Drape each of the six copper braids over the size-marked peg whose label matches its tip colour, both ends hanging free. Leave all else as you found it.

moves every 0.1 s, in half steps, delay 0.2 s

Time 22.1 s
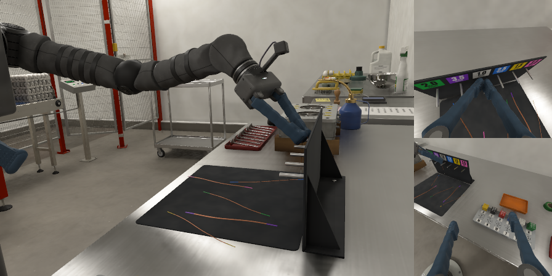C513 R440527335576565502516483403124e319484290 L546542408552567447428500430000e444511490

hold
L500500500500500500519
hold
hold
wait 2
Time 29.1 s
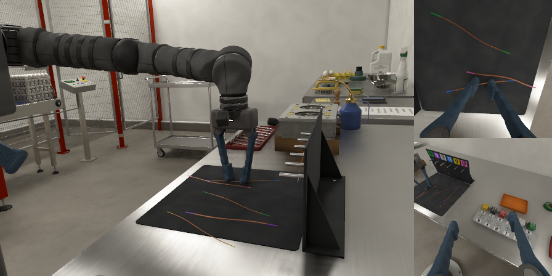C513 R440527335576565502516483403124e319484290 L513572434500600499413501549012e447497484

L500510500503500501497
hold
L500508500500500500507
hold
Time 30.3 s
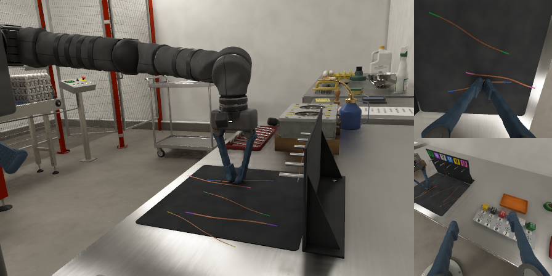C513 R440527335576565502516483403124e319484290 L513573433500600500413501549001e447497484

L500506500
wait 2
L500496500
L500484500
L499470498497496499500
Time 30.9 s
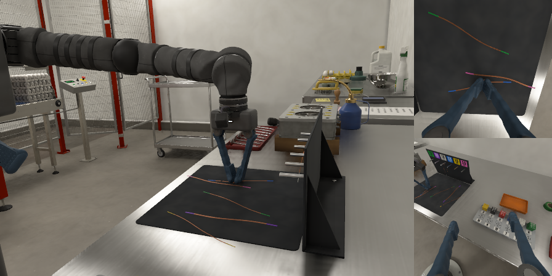C513 R440527335576565502516483403124e319484290 L513573433500600500413500549000e447497484

L501458497495490498500
L502452495486480498500
L503446492479472497500
L503442487474466497500
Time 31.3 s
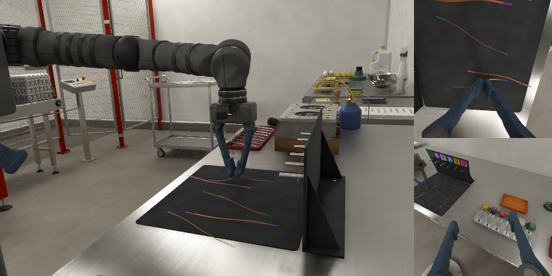C513 R440527335576565502516483403124e319484290 L513567433501600497411502545000e448494488

L504440485471462497500
L505442479471462497500
L506444477471462497500
L506444472471462497500
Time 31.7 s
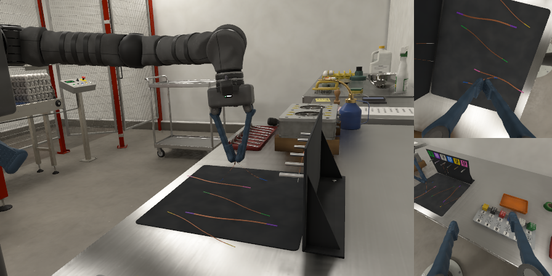C513 R440527335576565502516483403124e319483290 L513557431505598482403510524000e449493499

L509446469471462497500
L510448466471462497500
L512452462471462497500
L513454460471462497500
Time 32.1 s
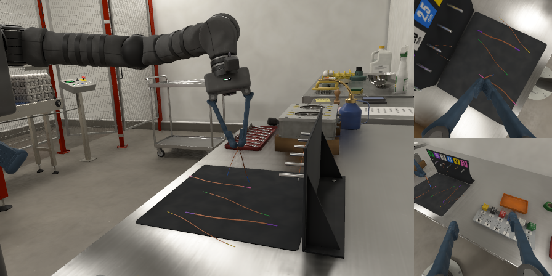C513 R440527335576565502516483403124e319484290 L515547425514593467401514497000e448494506

L516458456470462495500
L519462453470464495500
L520464452470464495500e495532498
L522468451471462497500e495534491
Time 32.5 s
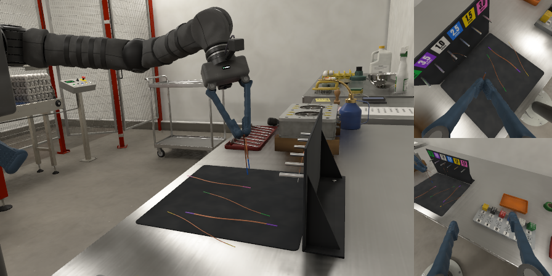C513 R440527335576565502516483403124e319484290 L517540418523587457404514476000e448498508

L524472450471462497500
L526476449472462494500
L530480449472462494500
L536484451472462494500
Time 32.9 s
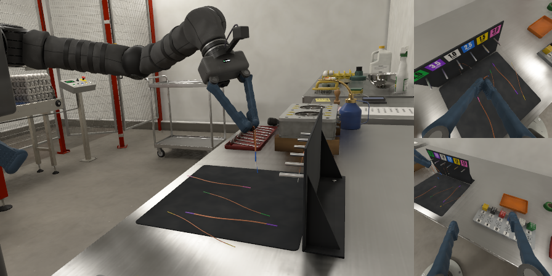C513 R440527335576565502516483403124e319484290 L521535410535579450412510454000e447503506

L539488453472464494500
L539494462476468497500
L537498472480476496500
L546506477487484497500
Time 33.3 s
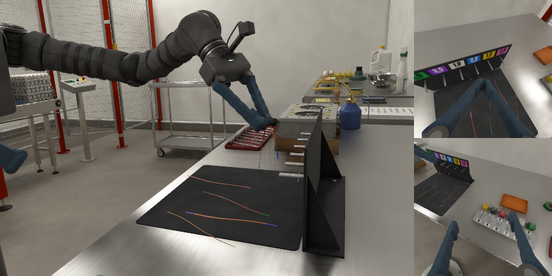C513 R440527335576565502516483403124e319484290 L528533401549569447425502434000e446508500

L553514476
L554522477
L546528481
L534534487
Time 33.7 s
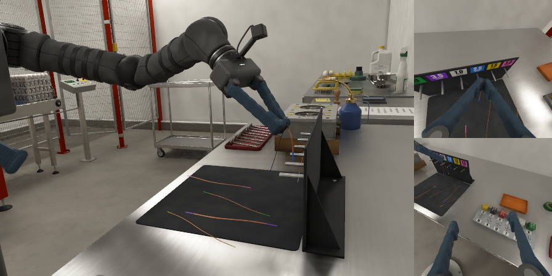C513 R440527335576565502516483403124e319484290 L535535398551567446428499430000e446508492

L523534493
L513530495
L506524499
hold
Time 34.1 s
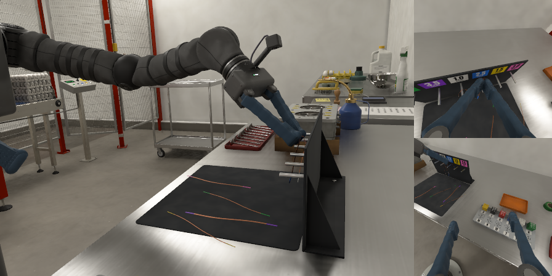C513 R440527335576565502516483403124e319484290 L540540396552567446428500430000e445508486

L500506500
hold
hold
hold
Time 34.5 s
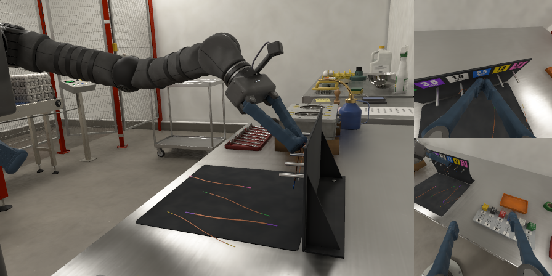C513 R440527335576565502516483403124e319484290 L540542396552567447428500430000e445509486

hold
hold
hold
hold
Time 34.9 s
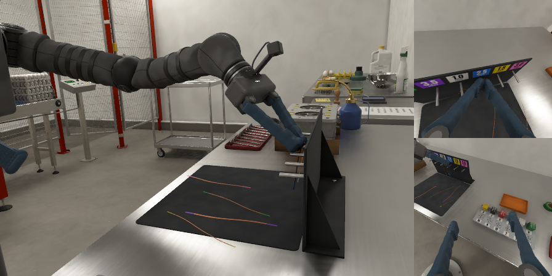C513 R440527335576565502516483403124e319484290 L540542396552567447428500430000e445509486

hold
hold
hold
hold
L500500500500500500519
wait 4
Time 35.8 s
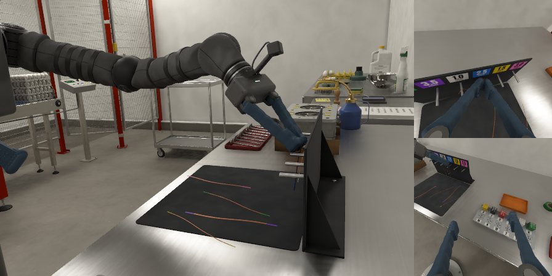C513 R440527335576565502516483403124e319484290 L540542396552567447428500430003e445509486

hold
hold
hold
hold
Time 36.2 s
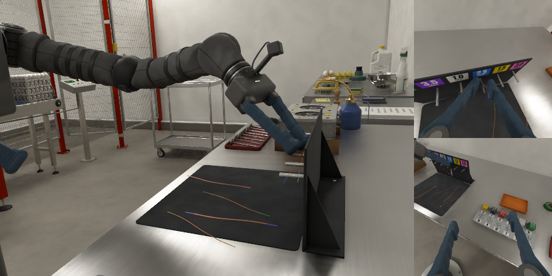C513 R440527335576565502516483403124e319484290 L540542396552567447428500430019e445509486

hold
hold
hold
hold
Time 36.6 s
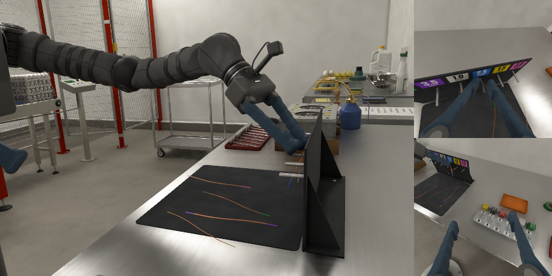C513 R440527335576565502516483403124e319484290 L540542396552567447428500430019e445509486

hold
hold
L490486503500500500503
L481474507
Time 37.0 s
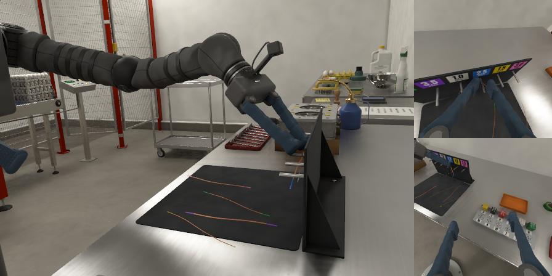C513 R440527335576565502516483403124e319484290 L540542396552567447428500430019e445509486

L471470514498494505500
L463478519494490510500
L452486529489482519500
L443494538484476526500e493526557
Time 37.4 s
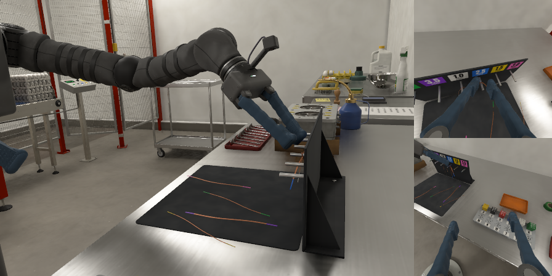C513 R440527335576565502516483403124e319484290 L537538397552567447430499429022e445509492

L438498547481472530500e492524564
L438504549480470532500e491516572
L439508553480468532500e490512572
L440516555480468532500
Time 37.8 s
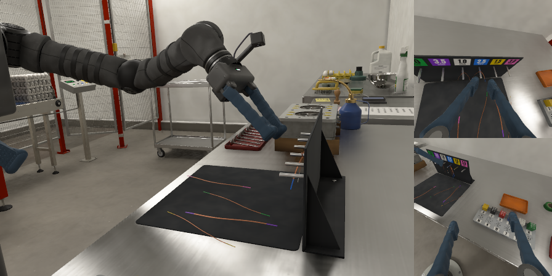C513 R440527335576565502516483403124e319483290 L527537404550569448441483421022e444513502

L442520554480470532500
L445522555480470532500
L446526557480470532500
L447530556480470532500
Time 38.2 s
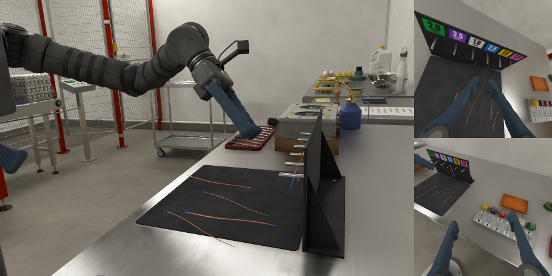C513 R440527335576565502516483403124e319483290 L518539413546572449462465415022e442517514

L449532555480470532500
L450536552480470532500
L454542550480468532500
L455546549480468532500
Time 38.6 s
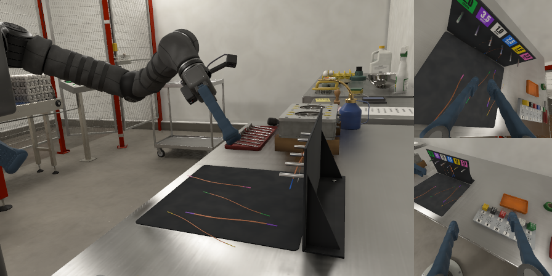C513 R440527335576565502516483403124e319483290 L509544422542575449485450415022e437523523

L460554545480470532500
L464558540480470532500
L472560530480470530500
L480556522481470530500
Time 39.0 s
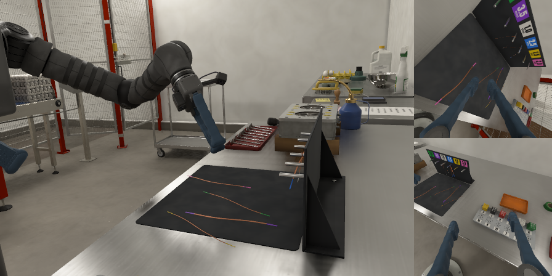C513 R440527335576565502516483403124e319483290 L502552431537576447511440421022e430530530

L488546513484474526500
L494532505488480520500
L498518501493488513500
hold
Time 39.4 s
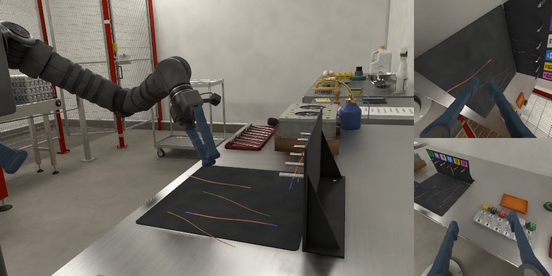C513 R440527335576565502516483403124e319484290 L498561434533577445534436431022e426536531

hold
hold
hold
L500512500
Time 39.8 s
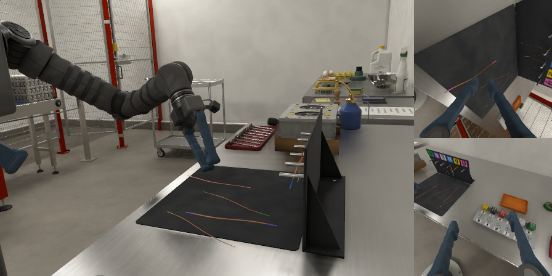C513 R440527335576565502516483403124e319484290 L498563434532577445539436434022e425537531

L500524500
L500530500
L500528500
L500524500
L500520500501500502500
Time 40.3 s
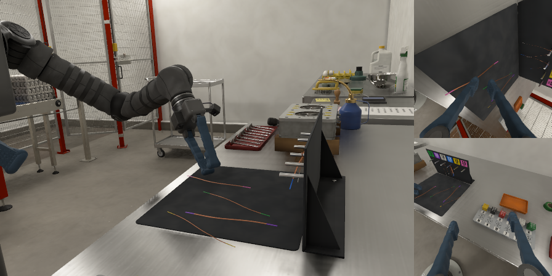C513 R440527335576565502516483403124e319484290 L498566434532577445539436434022e424539531

L498516501513498507500
L496514502526498516500
L489512505536496522500e560434472
L483512511540494527500e567414473
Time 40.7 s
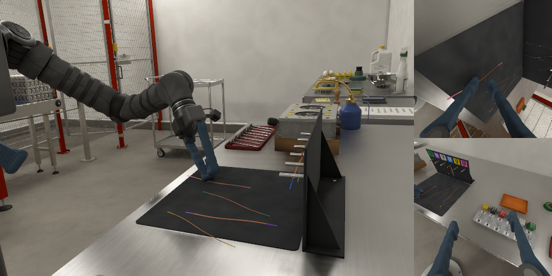C513 R440527335576565502516483403124e319484290 L498569434530581449541441430021e426537529

L473512518541492528500e563408475
L469514522541490528500e559406470
L468514525541490528500e553412462
L468514525542490530500
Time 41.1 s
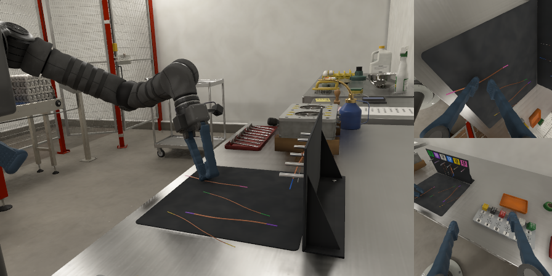C513 R440527335576565502516483403124e319484290 L496570436521592467549461422020e437523524

L471514523540492531500
L478514518539492529500
L488514511529496521500
L494514505515498512487
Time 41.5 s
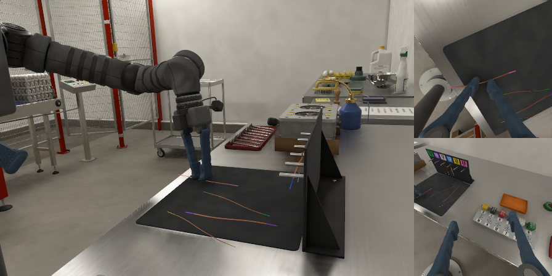C513 R440527335576565501516483403124e319484290 L492572439507599490557488419020e444511515

hold
hold
hold
hold
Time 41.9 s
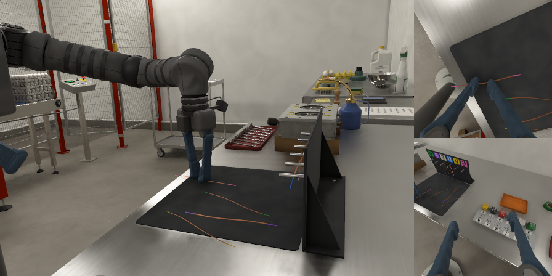C513 R440527335576565502516483403124e319484290 L491572439501600499559499419020e445508510

L498512501
L500510500501500502497
hold
L500508500500500500507
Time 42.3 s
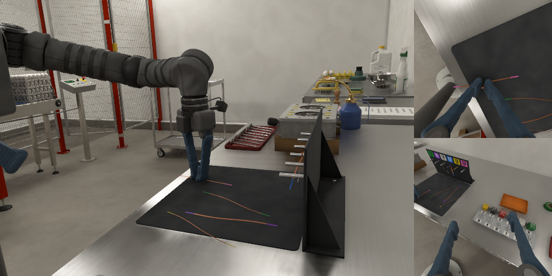C513 R440527335576565502516483403124e319484290 L491573440500600500559500419001e445509510

hold
hold
hold
L499506498
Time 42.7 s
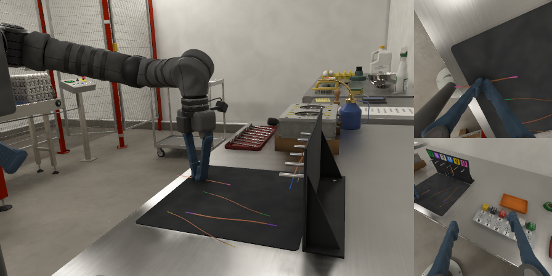C513 R440527335576565502516483403124e319484290 L491573440500600500559500419000e445509510

L498506501500500500495
hold
hold
hold
